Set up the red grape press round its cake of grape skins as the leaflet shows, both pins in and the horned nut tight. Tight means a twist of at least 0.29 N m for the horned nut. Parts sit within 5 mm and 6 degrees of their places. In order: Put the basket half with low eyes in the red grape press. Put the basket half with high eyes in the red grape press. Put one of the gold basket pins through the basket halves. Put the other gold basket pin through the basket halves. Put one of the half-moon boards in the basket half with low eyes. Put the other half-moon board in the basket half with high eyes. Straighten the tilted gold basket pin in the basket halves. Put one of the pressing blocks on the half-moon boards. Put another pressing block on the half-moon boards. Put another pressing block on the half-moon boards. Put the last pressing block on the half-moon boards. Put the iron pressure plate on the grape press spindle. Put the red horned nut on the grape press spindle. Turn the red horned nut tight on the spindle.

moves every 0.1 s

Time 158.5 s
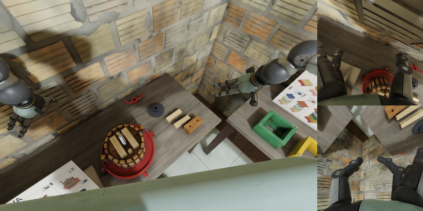C558 R591635361498591542400500494034t500473645i523603629m500525646r477598633e640548276 L375634328463590522551500586126t500576645i523398629m500426646r477399630e361539260

hold
B499499503
B497498510
L500499498 B494496521
B490493533
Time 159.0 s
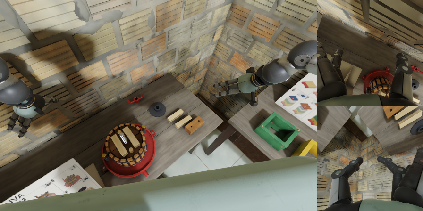C558 R591635360498591542400500494034t500473645i523603629m500525646r477598633e640548275 L375634327463591522551500586126t500576645i523398629m500426646r477399630e361538259

B487491543
B484489553
B482487559
B480485567
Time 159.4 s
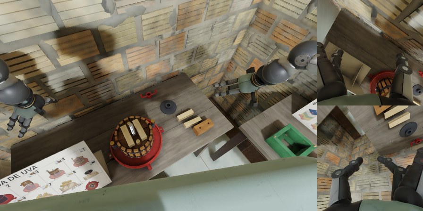C558 R591635360498591542400500494034t500473645i523603629m500525646r477598633e640548275 L375634327463591522551500586126t500576645i523398629m500426646r477399630e362538259

B479484571
B478483576
B477483578
B477483577
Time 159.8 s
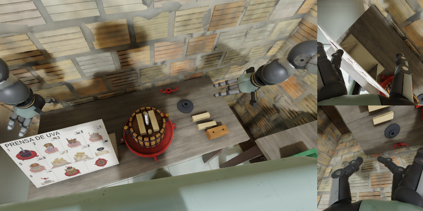C558 R591635361498591542400500494034t500473645i523603629m500525646r477598633e640548276 L375634328463591522551500586126t500576645i523398629m500426646r477399630e361539259

B478484574
B479484573
B481486567
B483487560
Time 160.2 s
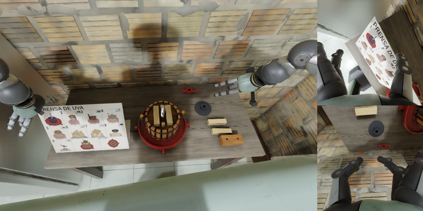C558 R591635361498591542400500494034t500473645i523603629m500525646r477598633e640548277 L375634328464591522551500586126t500576645i523398629m500426646r477399630e361539260

B485489552
B487491543
B490493533
B493495522
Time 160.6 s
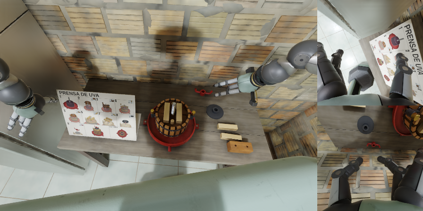C558 R591635361498591542400500494034t500473645i523603629m500525646r477598633e639548277 L375634328464590522551500586126t500576645i523398629m500426646r477399630e361539260

B497498511
hold
hold
hold
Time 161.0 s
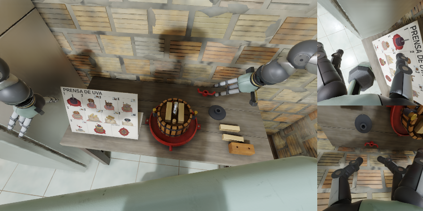C558 R591635361498591542400500494034t500473645i523603629m500525646r477598633e639548276 L375634328463590522551500586126t500576645i523398629m500426646r477399630e361539260

hold
hold
R504509495500501500500t500497500m500503500
R508522492500502500500t500494500m500506500
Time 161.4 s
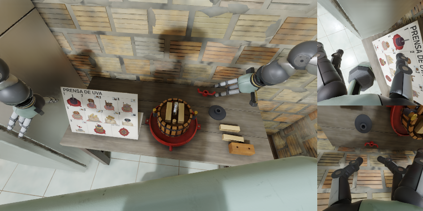C558 R592636360498591542400500494035t500473645i523603629m500526646r477598633e640548276 L375634328463590522551500586126t500576645i523398629m500426646r477399630e361539260

R512533490500503500500t500491500m500509500
R514540488500504500500t500489500m500511500
R515542486500505500500t500488500m500512500
R516543485500505500500t500487500m500512500e500511498
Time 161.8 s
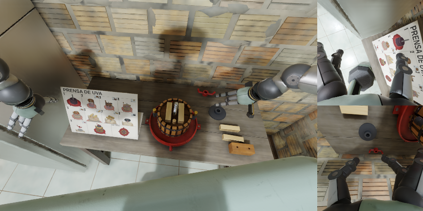C558 R598653356501591542400501500057t500462645i523603629m500537647r477598633e640552274 L375634328463590522551500586126t500576645i523398629m500426646r477399630e361539259

R516544485500504501500t500487500m500512500e498513499
R516544486500504501500t500487500m500512500
R516543486500504500500t500487500m500512500
R516544486500504500500t500487500m500511500
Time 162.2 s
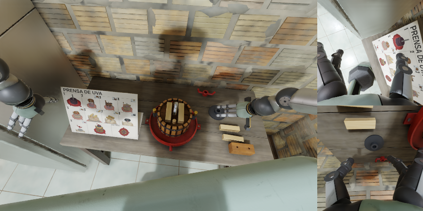C558 R605673350503591541400500507086t500448645i523603629m500552647r477598633e639557276 L375634328463590522551500586126t500576645i523398629m500426646r477399630e361539260

R514543487500504500500t500486500m500511500
R513541488500504500500t500488500m500511500e492519513
R510536491500503500500t500488500m500512500e493520509
R505528494t500489500m500511500
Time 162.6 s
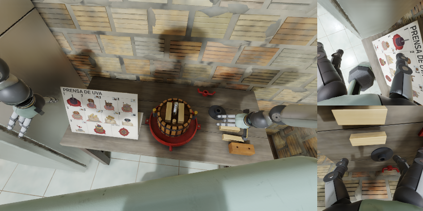C558 R611692346505592540401500513115t500433646i523603629m500566647r477598633e637564280 L375634328463590522551500586126t500576645i523398629m500426646r477399630e361539260

R501515497t500494501m500508500
Rt500495500
R500499499t500497499m500501500
hold
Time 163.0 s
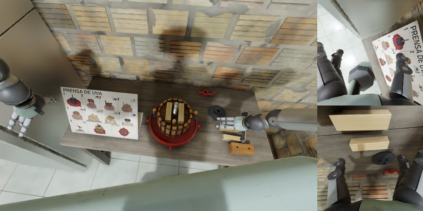C558 R611696345505591540401500513126t500426646i523603629m500574647r477598633e635567282 L375634328463590522551500586126t500576645i523398629m500426646r477399630e361539260

R500501499t500500499m500498500
R500511500t500502501i500499501m500495502r500504496
R500522500t500501500i500500501m500499500r500505496
R500524501
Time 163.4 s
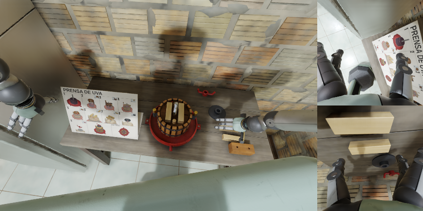C558 R611701346505591540401500512126t500426645i523603629m500571648r477598633e633570285 L375634328463590522551500586126t500576645i523398629m500426646r477399630e361539260

R500522500r500503498
R500517499r500503497
R500512499i500501499
R500506499
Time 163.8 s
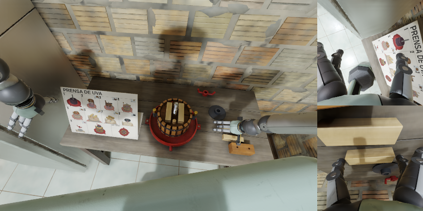C558 R611710346505591540401500513126t500427645i523601630m500572647r477602630e630576288 L375634328463590522551500586126t500576645i523398629m500426646r477399630e361539259

hold
hold
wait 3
R501499500
hold
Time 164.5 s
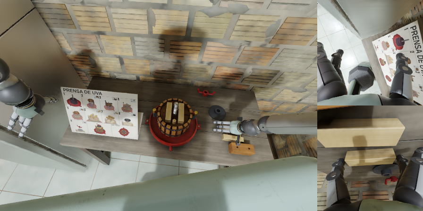C558 R611710346505591540401500513126t500427645i523601630m500572647r477603629e629576288 L375634328463590522551500586126t500576645i523398629m500426646r477399630e361539260

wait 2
Rt500503500m500497500
Rt500505500m500496500
Rm500496500
Rt500504500m500496500
Rm500496500
Rt500503499
Rm500497499
Rt500499500m500499500
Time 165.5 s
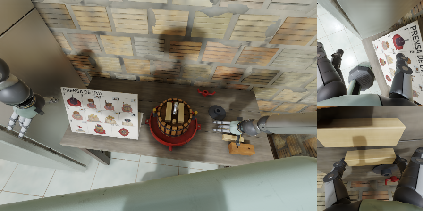C558 R611710346505591540401500513114t500433645i523601630m500565646r477603629e629576288 L375634328463590522551500586126t500576645i523398629m500426646r477399630e361539260

Rt500509503i500499500m500483503r500497503
Rt500522504i500497503m500465503r500494505
Rt500531503i500494505m500454499r500494505
Ri500494505r500494505
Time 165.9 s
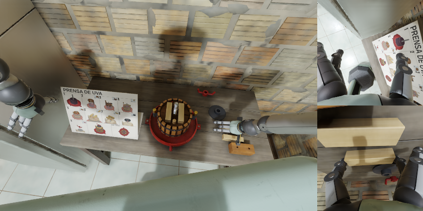C558 R611710346505591540401500513109t500435646i523596635m500562648r477597633e629576288 L375634328463590522551500586126t500576645i523398629m500426646r477399630e361539260

Rt500532501i500494505m500454497r500494505
Ri500494504r500494505
Rm500453497r500493505
Rt500530501i500497502
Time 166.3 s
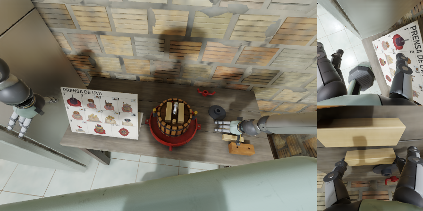C558 R611710346505591540401500513109t500436645i523589639m500562647r477590639e629576288 L375634328463590522551500586126t500576645i523398629m500426646r477399630e361539260

Ri500495503
Rt500530502r500498501
Ri500497502r500498501
Ri500498501r500497501
Rr500497502
Rr500496502
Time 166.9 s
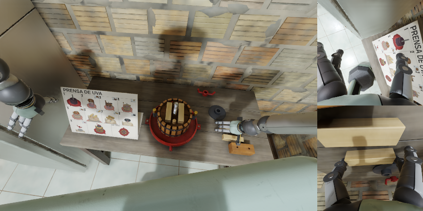C558 R611710346505591540401500513109t500435645i523584643m500562647r477585642e629576288 L375634328463590522551500586126t500576645i523398629m500426646r477399630e361539260

Ri500498501r500496502
R500494499
R500485499i500498501r500498501
R496474503r500497501
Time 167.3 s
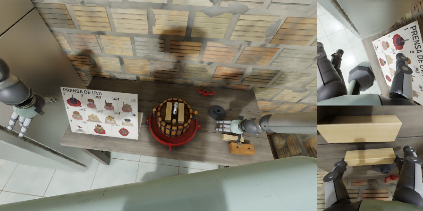C558 R611706346505591540401500513109t500435645i523582643m500562647r477581644e631574287 L375634328463590522551500586126t500576645i523398629m500426646r477399630e361539259

R490464508
R482461515e505482500
R474463522e498486510
R468466528e493492516
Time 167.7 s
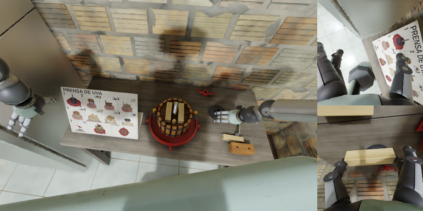C558 R602690354505591540401500512109t500435645i523582644m500562647r477579645e633567287 L375634328463590522551500586126t500576645i523398629m500426646r477399630e361539260

R466469531
R465472531
R464473530
R461473527
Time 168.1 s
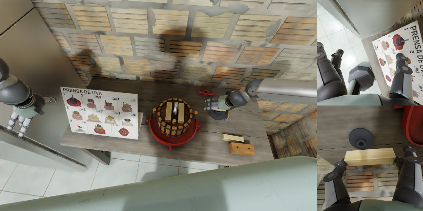C558 R586678368505591540401500512109t500435645i523582644m500562647r477579645e628565295 L375634328463590522551500586126t500576645i523398629m500426646r477399630e361538259

R460472523
R458472519e476494529
R456472514
R454471508
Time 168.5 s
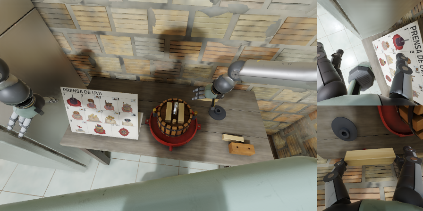C558 R567666375505591540401500513109t500435645i523582644m500562647r477579645e619562306 L375634328463590522551500586126t500576645i523398629m500426646r477399630e361538259

R454471503
R455472498500499500500
R453473494e469490524
R452478491e465491525
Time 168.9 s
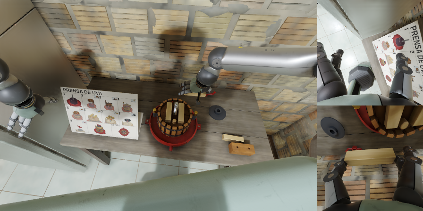C558 R547654374504591541401500512109t500435645i523582644m500562647r477579645e608559316 L375634327463590522551500586126t500576645i523398629m500426646r477399630e361539259

R451484488
R453497483
R461515479
R470527479
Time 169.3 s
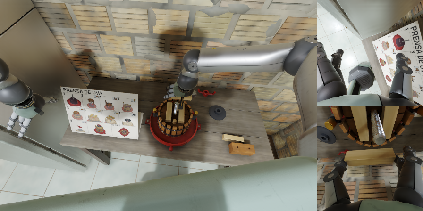C558 R528656367504591540401500512109t500435645i523582644m500562647r477579645e594561324 L375634327464591522551500586126t500576645i523398629m500426646r477399630e362538259

R483529483
R492522488
R498510494
hold
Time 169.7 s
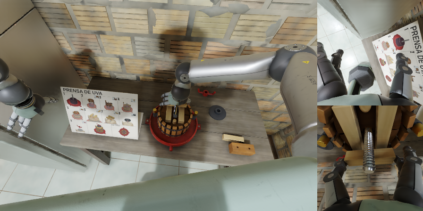C558 R524664363505591540401500512109t500435645i523582644m500562647r477579645e588567325 L375634327463591522551500586126t500576645i523398629m500426646r477399630e362538259

hold
hold
hold
R500502497501499499500
R499506495502499499500
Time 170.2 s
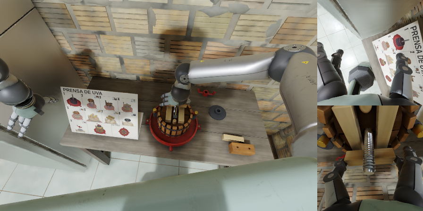C558 R524665362505591541401500511109t500435645i523582644m500562647r477579645e588568325 L375634327464591522551500586126t500576645i523398629m500426646r477399630e362538259

R499508495
R500507498
R500504499
R501501499
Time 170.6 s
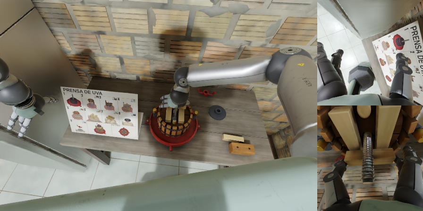C558 R523667362505591542401500511109t500435645i523582644m500562647r477579645e587570325 L375634328464591522551500586126t500576645i523398629m500426646r477399630e362538259

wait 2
Rt500523502i500499500m500465500r500499500
Rt500508502m500488502
Rt500499500i500501500m500500501r500501500
Ri500501500m500500501r500501500
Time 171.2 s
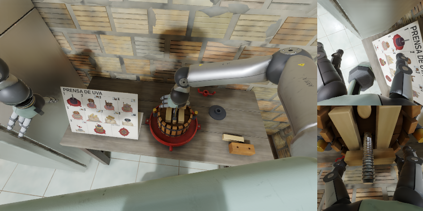C558 R523667362505591542401500511113t500433645i523582644m500564647r477579645e587570325 L375634328464591522551500586126t500576645i523398629m500426646r477399630e362538259

Rt500499500m500500501
Rm500499500
Rt500497500m500502500
Rt500493500i500507496m500507499r500508496
Rt500492500i500511493m500510499r500514492
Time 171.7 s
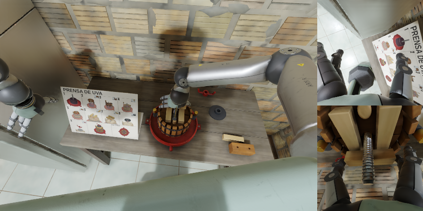C558 R523668362505591542401500511123t500428645i523585642m500569647r477583643e587570325 L375634327464591522551500586126t500576645i523398629m500426646r477399630e362538259

Ri500511493m500506499r500516490
Rt500498500i500510493r500513491
Ri500509493r500511492
Ri500507494
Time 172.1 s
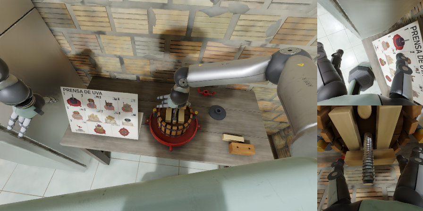C558 R523667362505591542401500511126t500424645i523598633m500573646r477600632e587570325 L375634327464591522551500586126t500576645i523398629m500426646r477399630e362538259

Ri500506495r500504496
hold
Rr500501499
R501497499e497495502
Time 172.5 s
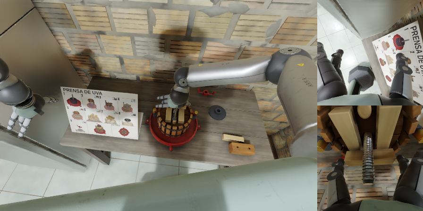C558 R523667362505591542401500511126t500425645i523603629m500573646r477599632e587570325 L375634328464591522551500586126t500576645i523398629m500426646r477399630e362538259

R501486499m500501500r500503498
R501473498r500504497
R503463495r500502498
R507462488499500500500e503467503
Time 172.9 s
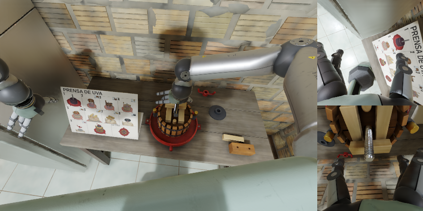C558 R524655360504591542401500511126t500425645i523603629m500574646r477601630e589564326 L375634327464591522551500586126t500576645i523398629m500426646r477399630e362538259

R515478474498501500500r500501499e506465502
R523498461498501500500e512482496
R526510454498501500500e517502492
R527514454498502500500e519510491
